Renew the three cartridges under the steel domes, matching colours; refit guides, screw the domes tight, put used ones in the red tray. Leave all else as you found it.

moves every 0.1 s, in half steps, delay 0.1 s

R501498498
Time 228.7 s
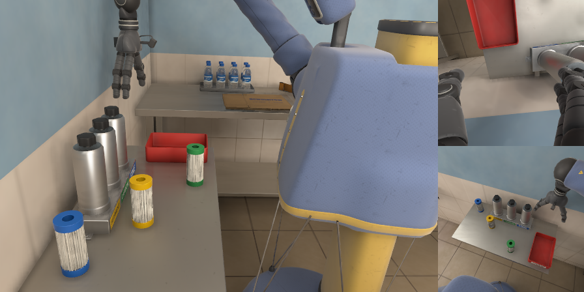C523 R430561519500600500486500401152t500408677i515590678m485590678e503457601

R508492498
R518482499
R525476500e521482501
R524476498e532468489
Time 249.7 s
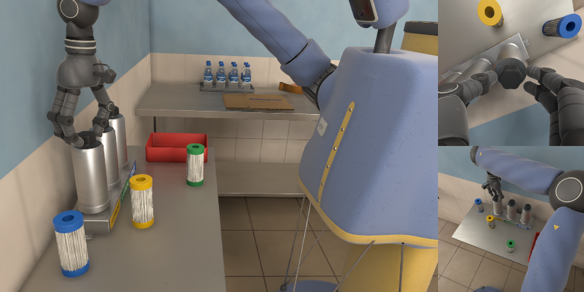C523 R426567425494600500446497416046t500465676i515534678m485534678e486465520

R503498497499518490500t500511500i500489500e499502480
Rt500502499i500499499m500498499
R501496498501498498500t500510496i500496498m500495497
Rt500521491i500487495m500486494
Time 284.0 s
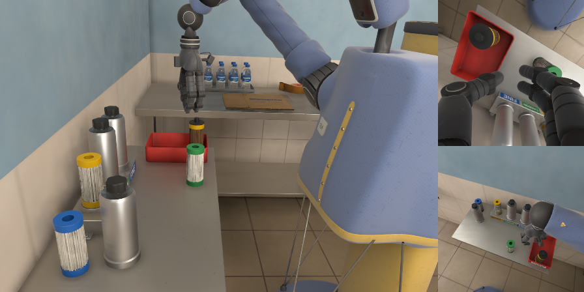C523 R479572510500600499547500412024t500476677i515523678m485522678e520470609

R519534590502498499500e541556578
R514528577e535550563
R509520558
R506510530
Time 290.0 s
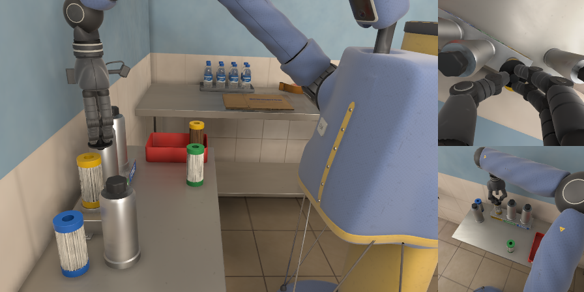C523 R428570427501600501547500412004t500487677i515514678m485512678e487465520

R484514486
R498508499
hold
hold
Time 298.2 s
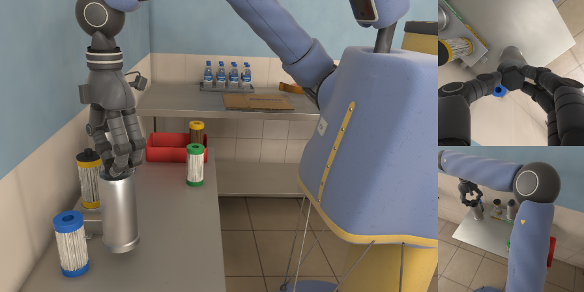C523 R452566394500600500579500439029t500474675i515526677m485527677e494460497

R496446516500462500500e537462501
R497446519500462500500
R495446522500462500500
R495448520500464500500
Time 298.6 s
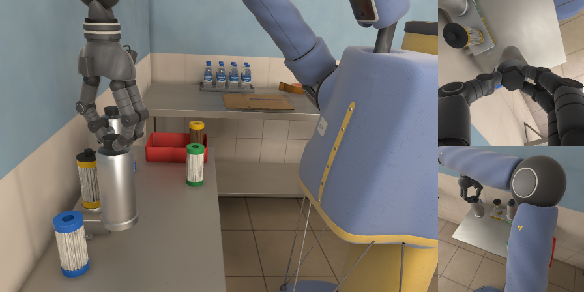C523 R450556398500600500592500461029t500474675i515526677m485527677e500454498

R493448520501464502500
R491448521501462502500
R492448523500462500500
R490450523502464499500
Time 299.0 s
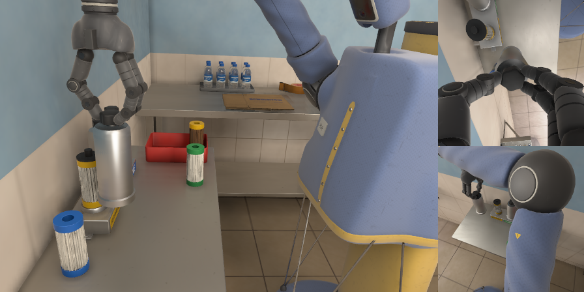C523 R448546403500600500599500489029t500474675i515526677m485527677e508447500

R488452524502464499500
R488454524500462500500e538474496
R484454527500462500500
R480454528501462502500
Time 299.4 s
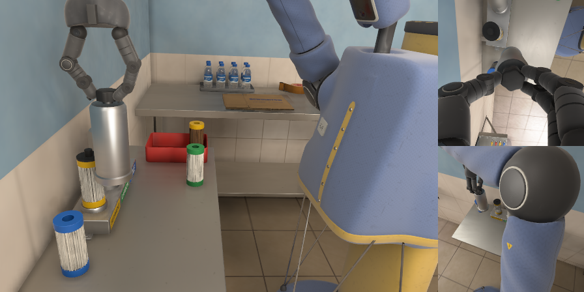C523 R445536409500600500598500517029t500474675i515526677m485527677e516441501

R478458526501464502500
R477462529500464500500e512492497
R473466530500464500500e496502501
R467470531500462500500e491506498
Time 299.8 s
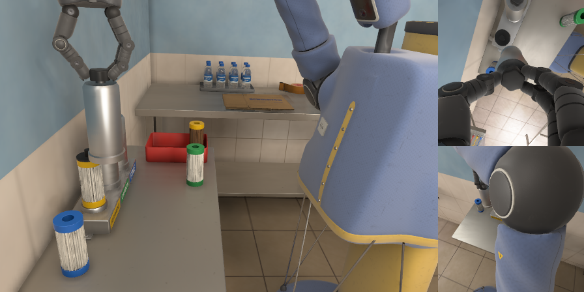C523 R440528415500600500590500544029t500474675i515526677m485527677e522437501

R465480532500462500500e492508494
R464486528501462502500e483512492
R463496524502464501500e475518492
R462506520502466499500e471520491
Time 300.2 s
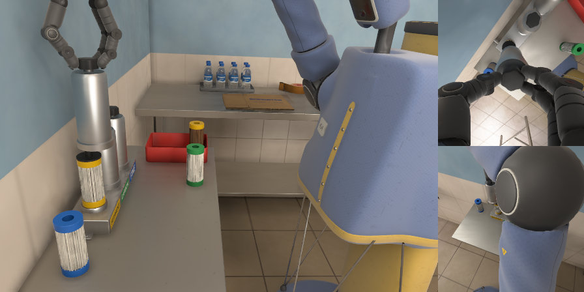C523 R431525422500600500573500568029t500474675i515526677m485527677e520438502

R472510513500476500500e478518493
R489502505501488502500e488510495
Re496504493
hold
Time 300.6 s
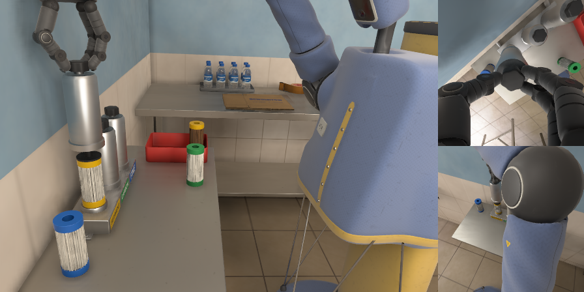C523 R426527425500600500562500578029t500474675i515526677m485527677e516441502

hold
R502498499
R502500499
R501508498
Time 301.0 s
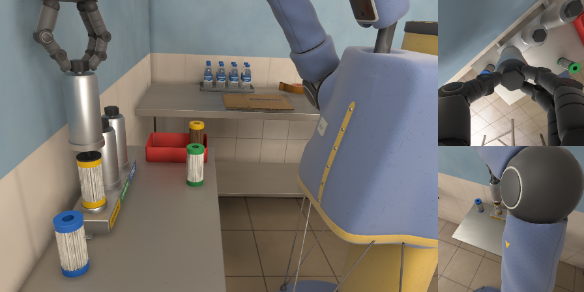C523 R426527425500600500562500578029t500474675i515526677m485527677e516440502

R501518498
R501528498
R503536497
R505554497
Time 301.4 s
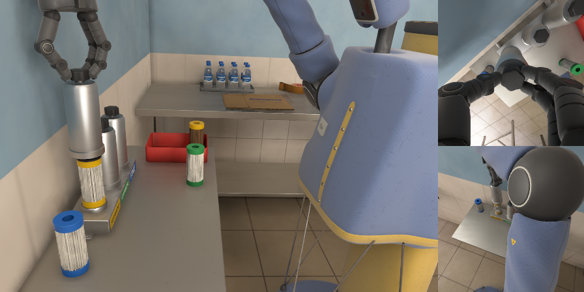C523 R426533425500600500563500578029t500474675i515526677m485527677e514442503

R504574499
R502584499
R502584499
R503580497
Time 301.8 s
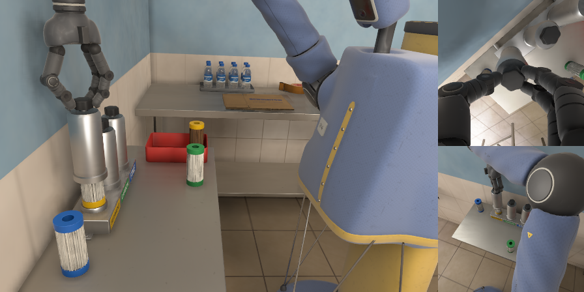C523 R426550425500600500562500578029t500474675i515526677m485527677e506447509

R505578497
R504556499
R504530499
R504512499
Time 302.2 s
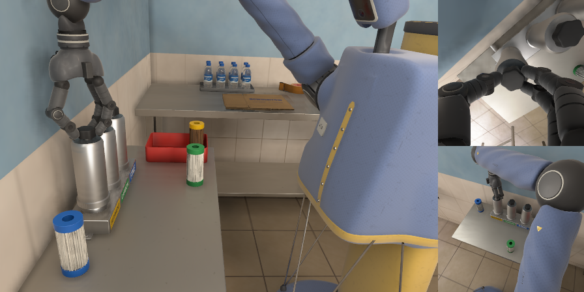C523 R426565425500600500563500578029t500474675i515526677m485527677e497454512

R504508499
hold
hold
R504502501499514498500
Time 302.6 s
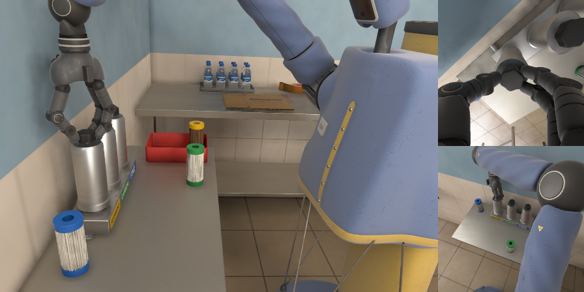C523 R426566425499600500562500578029t500473676i515525677m485526677e496455513

R506502500499532498500e488512501
R506502500502562499500
R506502500502590499500
R506502500500602500500
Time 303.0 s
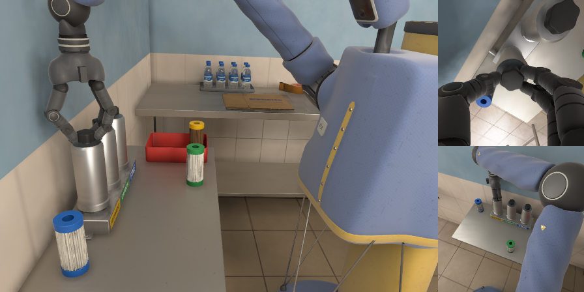C523 R426566425500600500585500553029t500473676i515525677m485525677e494457514

R506502500500604500500
R506502498502606499500e467538507
R506502498501604498500
R506502498501602498500e470536506
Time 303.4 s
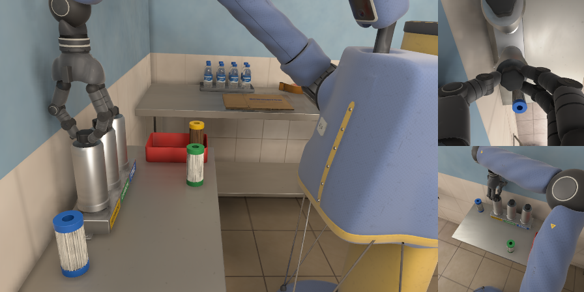C523 R426567425499600500597501477029t500473676i515525677m485526677e487464518

R505502497500600500500
R505502497502600499500
R505502497502600499500e475534500
R505502497500600500500
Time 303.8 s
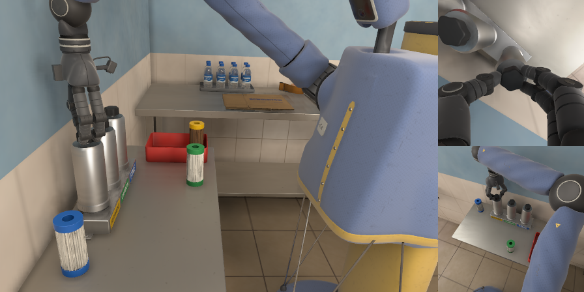C523 R426567425500600500556500417029t500473676i515525677m485526677e482471520

R503502497500600500500e478532504
R503502497499596498500e483524498
R503502495502592499500e498504492
R501502496502588499500e498504492
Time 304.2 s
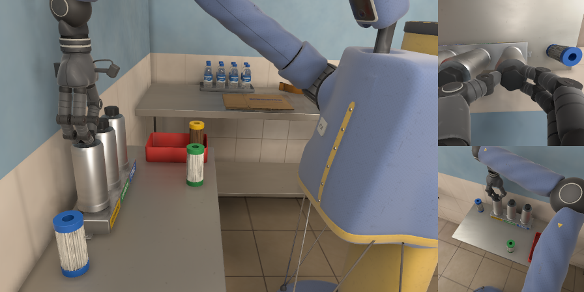C523 R426567425500600500486500401029t500473676i515525677m485526677e478476522

R501502496500586500500
R501502498500588500500e498504499
R499502498500592500500e501498496
R499502498502596501500
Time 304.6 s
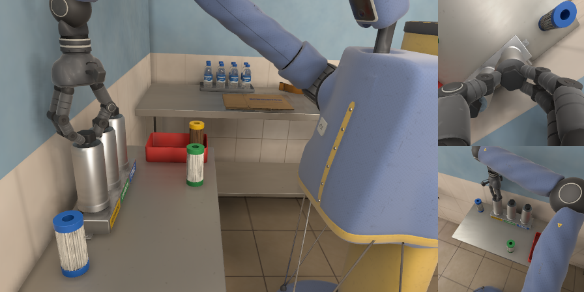C523 R427567425500600500429500430029t500473676i515525677m485526677e478476521

R499502498500598500500e482526501
R499502498500596500500t500526490i500481494m500481494e488518501
R500504500499572504500t500513496i500491498m500491498e499502502
R500502500501534510500t500499500i500500501m500500501e508488506
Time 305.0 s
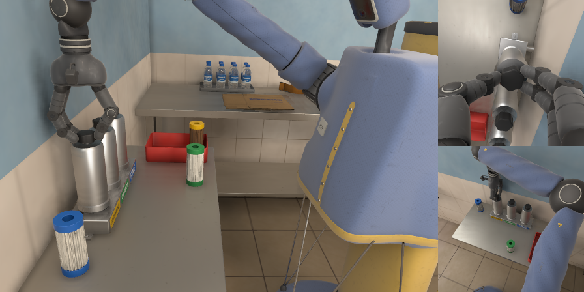C523 R427567425500600500400500492029t500473676i515525677m485525677e477478522

R501502502501482510500t500499500i500502500m500502500
R500502500502434506500t500498500i500503500m500503500e513480501
R500502500504410501500t500498499i500504499m500504499
R502498499506402500500t500497500i500505500m500505500e518476489
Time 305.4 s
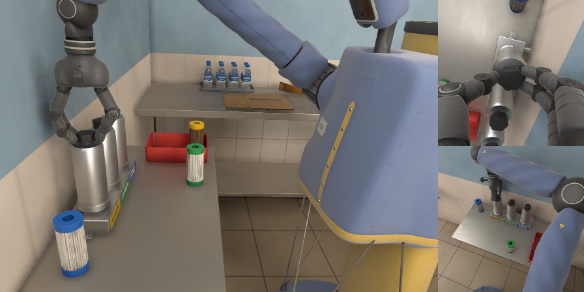C523 R426567425495600500405495469036t500469676i515527677m485528677e479474523

R503496497504400501500t500496500i500505500
R503496497504400501500t500496501m500503501e520474491
R502496499504402501500t500498501i500502501
R504496499506400500500e523474486
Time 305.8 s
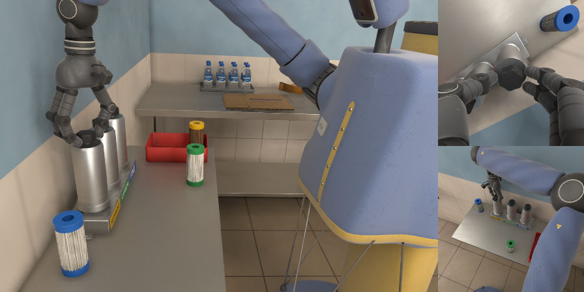C523 R426567425495600500452497412045t500465676i515532677m485532678e484468521

R502498499506398500500m500501500
R503498497506398500500e525472483
R501498498504398499500
R504498499504396499500e527472483
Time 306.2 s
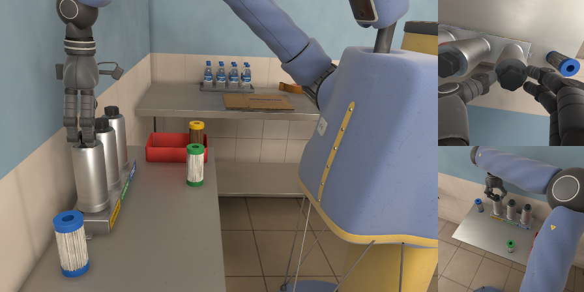C523 R426567425495600500527502404046t500465677i515533678m485533678e490461518

R502498499504396501500
R503496497504398501500
R501496498504398501500e531474475
R502498499504398501500
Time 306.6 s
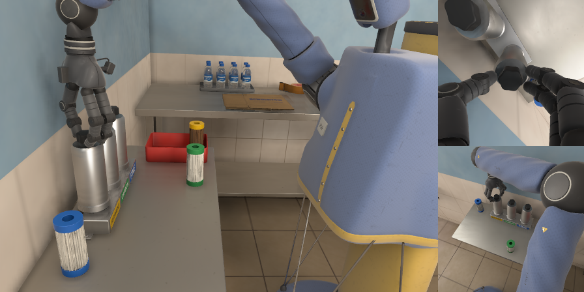C523 R426567425495600500587504451046t500465677i515533678m485533678e496455515

R503496497504398501500
R501496498504396501500e532476471
R502498499504396501500
R504498499504398501500
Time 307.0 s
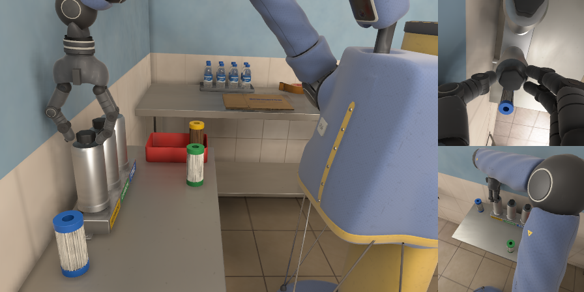C523 R426567425495600500596505527046t500465677i515533678m485533678e504448509

R501498498504414499500t500507500i500493500m500494500
R501498498502452493500t500506500i500496500m500496500
R499498498500486492500t500510497i500492498m500493498
R501498498498500494500t500500499i500495500m500496500
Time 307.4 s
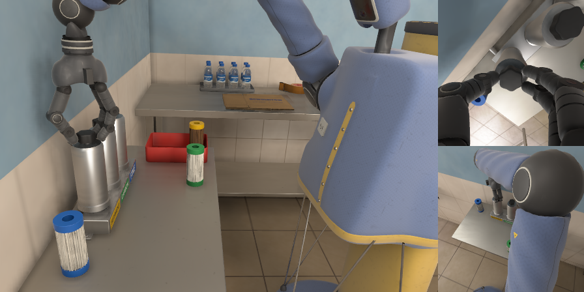C523 R426567425498600500571501570037t500469677i515529678m485529678e509445504

Rt500499500m500496500
Rt500505499i500498500m500499500
Rt500518495i500491497m500491497
R501498498502516499500t500528489i500483493m500483494
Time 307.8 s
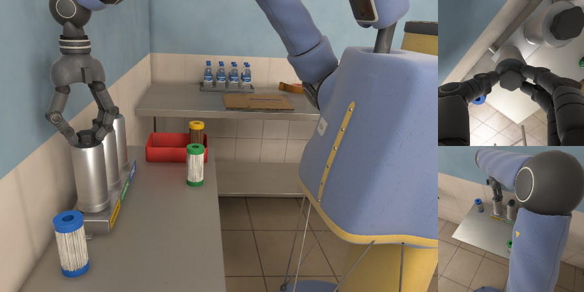C523 R426567425500600500572500570032t500471676i515525678m485526677e508446504

R502498499502556499500t500529488i500481492m500482493
R504498499500590500500t500529488i500479492m500481493
R504498501500604500500m500481494
R504498501500606500500
